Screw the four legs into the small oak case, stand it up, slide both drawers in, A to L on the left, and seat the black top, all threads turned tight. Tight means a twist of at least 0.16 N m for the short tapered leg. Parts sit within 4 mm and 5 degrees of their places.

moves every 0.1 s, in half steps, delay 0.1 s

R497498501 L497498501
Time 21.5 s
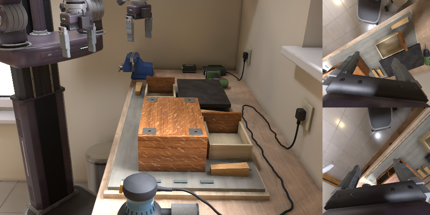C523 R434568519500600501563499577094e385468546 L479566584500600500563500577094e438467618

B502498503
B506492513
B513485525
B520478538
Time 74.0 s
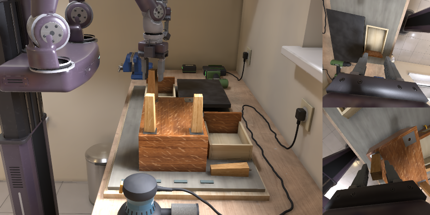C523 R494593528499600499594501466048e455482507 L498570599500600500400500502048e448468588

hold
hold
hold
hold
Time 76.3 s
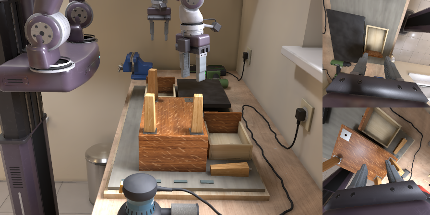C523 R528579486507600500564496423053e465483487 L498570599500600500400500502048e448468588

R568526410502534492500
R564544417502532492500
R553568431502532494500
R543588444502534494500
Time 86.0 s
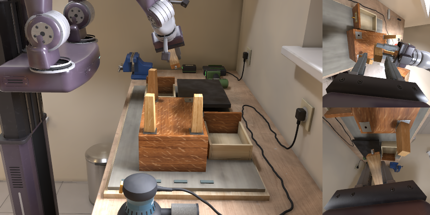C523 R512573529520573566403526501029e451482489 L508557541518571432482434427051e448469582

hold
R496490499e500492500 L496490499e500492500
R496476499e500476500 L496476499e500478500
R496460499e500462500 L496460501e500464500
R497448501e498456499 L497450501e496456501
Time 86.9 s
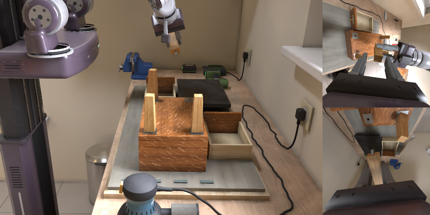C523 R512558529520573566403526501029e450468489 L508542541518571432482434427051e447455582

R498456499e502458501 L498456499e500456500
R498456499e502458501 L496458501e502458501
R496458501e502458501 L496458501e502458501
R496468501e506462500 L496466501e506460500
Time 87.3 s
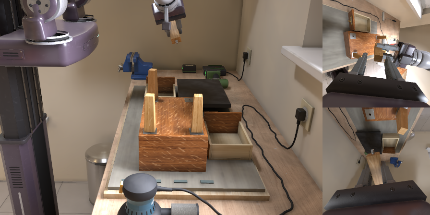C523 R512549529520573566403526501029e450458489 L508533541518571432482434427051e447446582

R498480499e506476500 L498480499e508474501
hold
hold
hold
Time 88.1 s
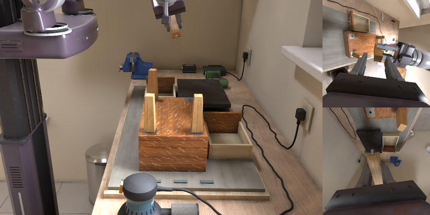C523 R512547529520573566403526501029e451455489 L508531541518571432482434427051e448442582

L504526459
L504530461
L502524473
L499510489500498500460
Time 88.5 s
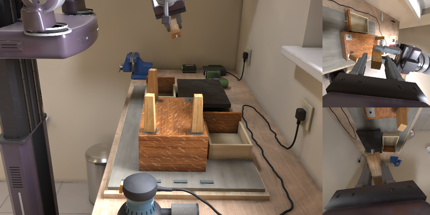C523 R512547529520573566403526501029e451456489 L509537533519570431482434427051e453445578

L496500499500498500460
L496496501500500500464
hold
R498498499500500500519
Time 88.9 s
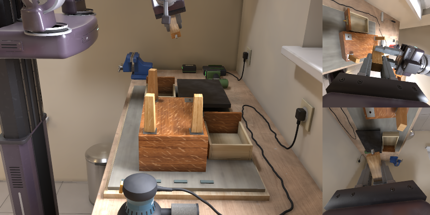C523 R512546529520573566403525501029e451455489 L509537533519570432482434427028e453445578

R498500499
hold
R493486489500502500500
R488466473e484474491 Le500502500
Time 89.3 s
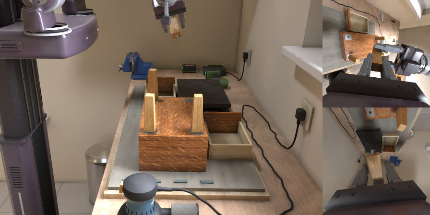C523 R512547528520573566403525501048e451456489 L509538533519570432482434427028e454445578

R480456450497504503500e480462483 L496498501e500504500
R474456429494504506500 Le502500501
R473486418486506510500 L503508499504500499500
R475536414477506514500e507488483 L509526499514500502500e508504496
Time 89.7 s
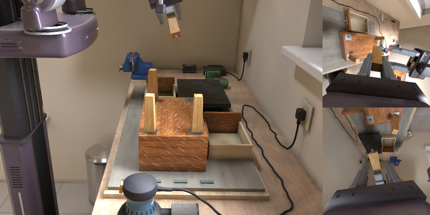C523 R509538516520575563403523503048e446449485 L509538533519570432482434427028e453445578

R475570412470506516500 L518548497523508499500
R475578412465506516500 L524562497532522491500
R475578414464508516500 L526570496539540483500
R475576414464508514500 L526570498543554476500
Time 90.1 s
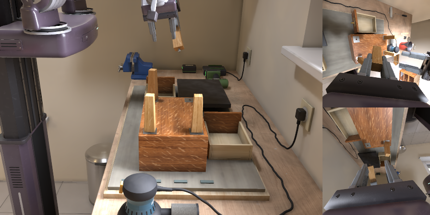C523 R503554496513590542401512505048e450449481 L514551532514584447466454418028e462451573

R471574411464508514500 L524568497544564474500
R469574411464508514500 L522568496541570475500
R471574413465508512500 L522568496540574481500
R473572414465508512500 L523568499540574487500
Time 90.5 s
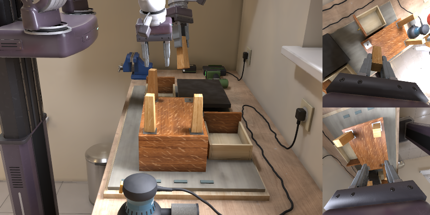C523 R498568479506597521400504508048e455453478 L519565531508594467428483433028e470458566

R477562426468506509500 L525568500538574491500
R483548442475506507500 L523568499535576494500
R486528464482504505500 L519556500530568499500
R492510485 L512540502523554501500
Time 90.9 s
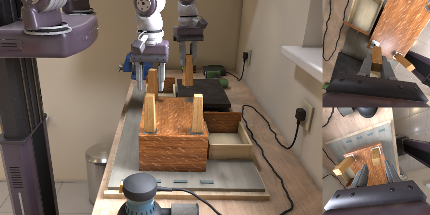C523 R494580465500600503401500512048e463459474 L525579531501600491402500480028e480471556

L505524504513534500500
L499508504504514499500
hold
hold
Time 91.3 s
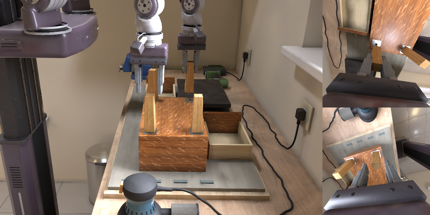C523 R494581464500600500401500512048e464460473 L527584531500600500400500501028e483478552

hold
hold
hold
R497498503 L499498504
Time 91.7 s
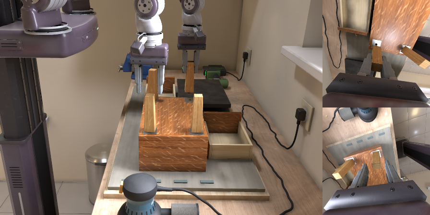C523 R494581464500600500401500512048e464460473 L527584531500600500400500500028e483478552

hold
hold
R497500501 L498498499
R499514504 L501508490502500501500
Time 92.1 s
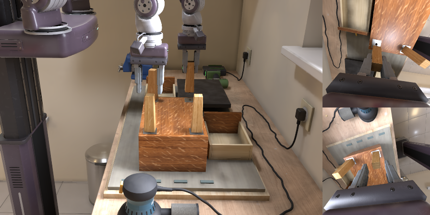C523 R494581464500600500401500512048e464460474 L527584531500600500400500500028e483478552

R500528506 L502518480
R501538504 L501520484503500499500
R499540502 L501518492
R497536503 L498518499
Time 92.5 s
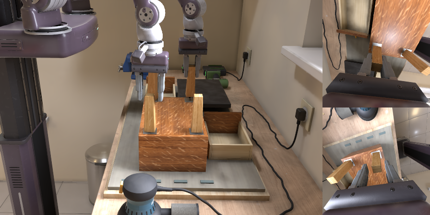C523 R494588465499600500401499512048e468464473 L528588527500600502400500500028e484482549

R497530503501500498500 L497516503
R497516503 L496510505
hold
hold
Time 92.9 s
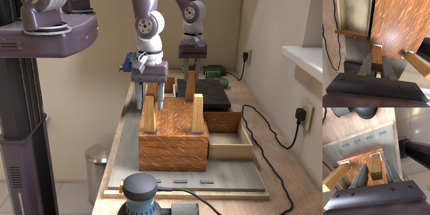C523 R494593465500600500401500512048e471469471 L528590527501600501400501500028e484484549

hold
hold
R499498504
hold
R499496504
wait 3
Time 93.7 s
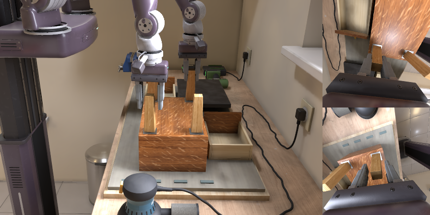C523 R494593465500600500401500512048e471469472 L528590527501600501400501500028e485484549

R499498502500500500460
R499498502500500500460
R499498504500500500464
hold
R499498502500526500500 L497502503500524500500
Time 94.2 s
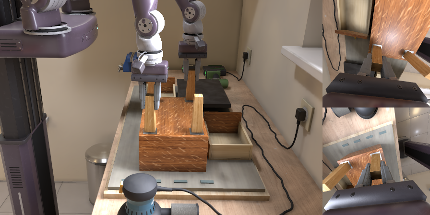C523 R494593465500600500401500512028e471469472 L528590527501600502400501500028e485484549

R499498502500572500500 L497502503500570500500
R499498502500604500500 L497502503500602500500
R499498502500614500500 L497502501500612500500
R499498502500616500500 L497502501500614500500
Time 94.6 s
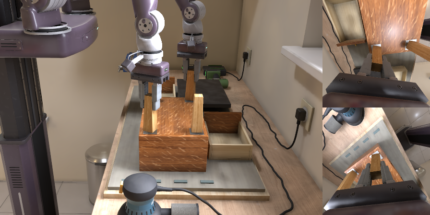C523 R494593465500600500416500554028e471469472 L528590527501600501409501542028e484484549

R499498502500616500500 L497502501500614500500
R499498502500616500500 L497502501500614500500
R499498502500616500500 L497502501500614500500
R499498502500616500500 L496502501500614500500
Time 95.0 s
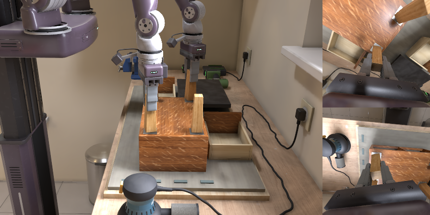C523 R494593465500600500486500599028e472469472 L528590527501600500470500595028e484484549

R499498502500616500500 L495502503501614498500
R499498502500616500500 L495502503500614500500
R499498502500616500500 L495502503500614500500
R499498502500616500500 L495502503500614500500
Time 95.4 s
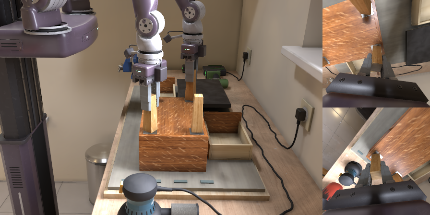C523 R494593465499600500566500575028e472469472 L528590527501600499551500586028e484484549

R499498502500616500500 L495502503500614500500
R499498502498616499500 L495502503500614500500
R499498502498616499500 L494502505500614500500
R499498502501616498500 L494502505498614499500
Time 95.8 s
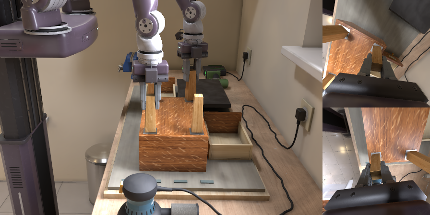C523 R494593465499600500600501499028e472469472 L528590527500600499598501520028e485484550

R499498502501614498500 L494502505498614499500
R499498502498614499500 L494502505500614500500
R499498502498616499500 L494502505500614500500
R499498502500616500500 L496502505500614500500
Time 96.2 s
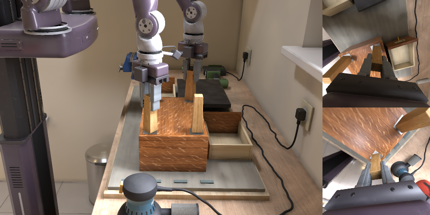C523 R494593465500600500565501424028e472469472 L528590527499600499581501441028e485485550

R499498502498616499500 L496502505500616500500
R499498502498590499500 L496502505500616500500
R499496502500546500500 L496502505498614499500
L496502505498588499500
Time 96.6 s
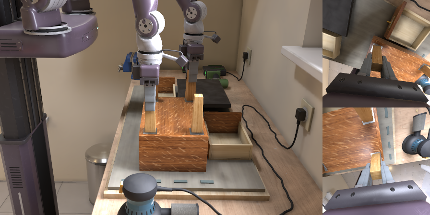C523 R494593465500600500492500400028e472469472 L528590527498600501509501400028e485485549

L496502505500544500500
hold
hold
R499496504498500499519 L496502505500502500519
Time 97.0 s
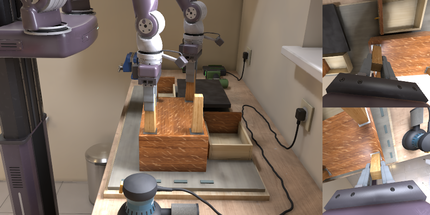C523 R494593465500600500486500401028e472469472 L528590527499600501470501405028e485485549

hold
R497498503500498500500
hold
R496498501500492500500 L497496501498492499500
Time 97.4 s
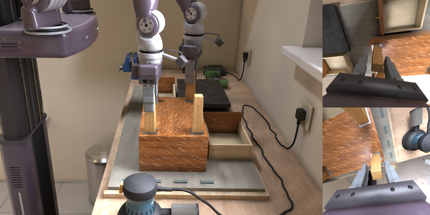C523 R494593465500600500486500401047e471469472 L528591528498600501469501405047e485485549

R497498501500452500500 L497496501498452499500
R497498501500410500500 L497498501500410500500
R497498501500390500500 L497498501500388500500
R497498503500386500500 L497498501500384500500
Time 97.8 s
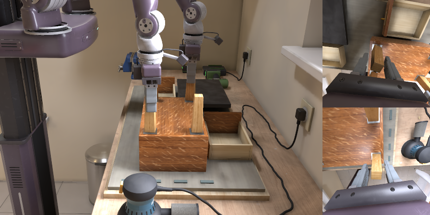C523 R494593465500600500530500405047e471469472 L528591527498600500514500401047e485485550

R497498503500384500500 L497498501500384500500
R497498501500384500500 L497498501499386502500
R497498501500384500500 L497498501499386502500
R499498502500384500500 L497498501500384500500
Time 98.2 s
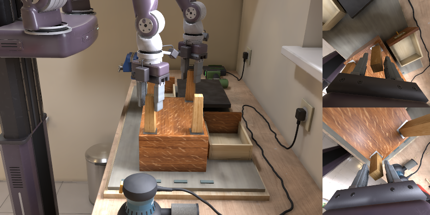C523 R494593465500600500587500451047e471469472 L528591527499600499578500437047e485485550

R499498504500384500500 L497500503500384500500
R497498503500386500500 L497500503499386502500
R497498501500386500500 L499498502499386502500
R497498501500384500500 L499498502499384502500
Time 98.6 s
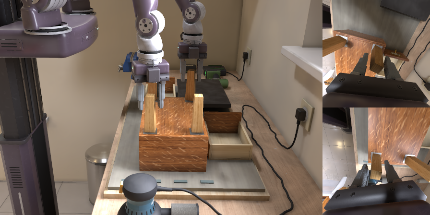C523 R494593465500600500594500534047e472469472 L528591527500600498599501517047e484485550

R497498501500384500500 L497498501499384502500
R497498501498386499500 L497498503499384502500
R497498501498386499500 L497498501499386502500
R497498503500384500500 L497498501499386502500
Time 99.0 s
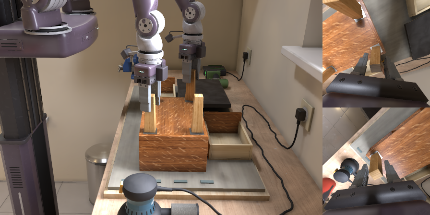C523 R494593465500600500536500593047e472469471 L528591527500600498551502586047e484484550

R497498503499384502500 L497498501501384503500
R497498501500384500500 L497498503502384501500
R499498502500384500500 L497498503500386500500
R497498501498386499500 L497498501499386502500
